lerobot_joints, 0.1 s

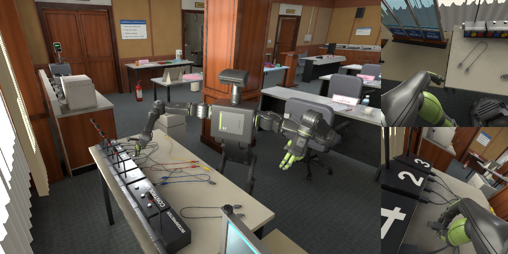R joints 100 78 -120 95 -116 104 -24, 341 -587 845, 5 -18 -98, -71 -70 9, 9, tips 15 33 125, 24 58 126, 7 57 125, -10 43 56, -22 42 51. L joints 71 77 -37 106 -78 101 -137, 379 343 1079, -33 -36 -87, -93 -1 36, 96, tips 15 12 123, 23 -106 124, 6 -106 125, -10 -40 66, -21 -39 60. Torso joints 366. Base. Camera 1397 326 1642, -83 -39 -40, -43 90 0
{"right_j1.pos": 100.0, "right_j2.pos": 77.7, "right_j3.pos": -120.4, "right_j4.pos": 94.8, "right_j5.pos": -116.3, "right_j6.pos": 103.7, "right_j7.pos": -23.5, "right_grip.pos": 10, "right_thumb_x.pos": 14.9, "right_thumb_y.pos": 33.5, "right_thumb_z.pos": 124.6, "right_index_x.pos": 24.4, "right_index_y.pos": 58.1, "right_index_z.pos": 125.9, "right_middle_x.pos": 6.7, "right_middle_y.pos": 57.1, "right_middle_z.pos": 125.4, "right_ring_x.pos": -10.4, "right_ring_y.pos": 42.6, "right_ring_z.pos": 56.1, "right_little_x.pos": -21.8, "right_little_y.pos": 41.5, "right_little_z.pos": 51.2, "left_j1.pos": 71.4, "left_j2.pos": 76.8, "left_j3.pos": -36.5, "left_j4.pos": 106.1, "left_j5.pos": -78.1, "left_j6.pos": 101.4, "left_j7.pos": -137.5, "left_grip.pos": 100, "left_thumb_x.pos": 15.1, "left_thumb_y.pos": 12.3, "left_thumb_z.pos": 123.0, "left_index_x.pos": 23.2, "left_index_y.pos": -105.6, "left_index_z.pos": 124.3, "left_middle_x.pos": 6.0, "left_middle_y.pos": -106.2, "left_middle_z.pos": 125.3, "left_ring_x.pos": -9.7, "left_ring_y.pos": -40.3, "left_ring_z.pos": 66.2, "left_little_x.pos": -21.5, "left_little_y.pos": -38.5, "left_little_z.pos": 59.9, "t1.pos": 365.7, "forward.pos": 0.0, "left.pos": 0.0, "turn_left.pos": 0.0}

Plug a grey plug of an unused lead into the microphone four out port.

{"right_j1.pos": 102.2, "right_j2.pos": 73.9, "right_j3.pos": -123.6, "right_j4.pos": 88.7, "right_j5.pos": -115.1, "right_j6.pos": 101.0, "right_j7.pos": -26.3, "right_grip.pos": 0, "right_thumb_x.pos": 16.0, "right_thumb_y.pos": 46.6, "right_thumb_z.pos": 120.6, "right_index_x.pos": 22.5, "right_index_y.pos": 50.0, "right_index_z.pos": 123.6, "right_middle_x.pos": 6.2, "right_middle_y.pos": 50.9, "right_middle_z.pos": 122.4, "right_ring_x.pos": -10.6, "right_ring_y.pos": 42.6, "right_ring_z.pos": 56.3, "right_little_x.pos": -21.0, "right_little_y.pos": 40.7, "right_little_z.pos": 51.9, "left_j1.pos": 71.8, "left_j2.pos": 76.5, "left_j3.pos": -36.4, "left_j4.pos": 105.9, "left_j5.pos": -78.1, "left_j6.pos": 101.9, "left_j7.pos": -137.4, "left_grip.pos": 100, "left_thumb_x.pos": 15.1, "left_thumb_y.pos": 12.0, "left_thumb_z.pos": 123.1, "left_index_x.pos": 22.6, "left_index_y.pos": -105.7, "left_index_z.pos": 124.2, "left_middle_x.pos": 5.5, "left_middle_y.pos": -106.2, "left_middle_z.pos": 125.3, "left_ring_x.pos": -9.7, "left_ring_y.pos": -40.3, "left_ring_z.pos": 66.1, "left_little_x.pos": -21.3, "left_little_y.pos": -38.5, "left_little_z.pos": 59.8, "t1.pos": 363.1, "forward.pos": 0.3, "left.pos": -0.1, "turn_left.pos": 0.0}
